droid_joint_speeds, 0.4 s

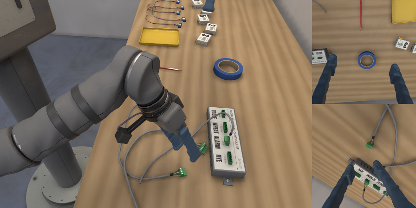R joints 64 13 -57 85 79 -107 18, 664 3 954, 42 19 -89, -88 34 -34, 45. L joints 135 -12 128 86 17 88 114, 533 431 1138, 0 0 -100, -18 98 0, 124. Camera 759 -313 1443, -34 60 -72, 86 51 1

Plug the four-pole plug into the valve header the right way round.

[0.04, -0.12, 0.06, -0.53, 0.39, -0.17, 0.79, 0.64, 0.00, 0.00, 0.00, 0.00, 0.00, 0.00, 0.00, 0.00]
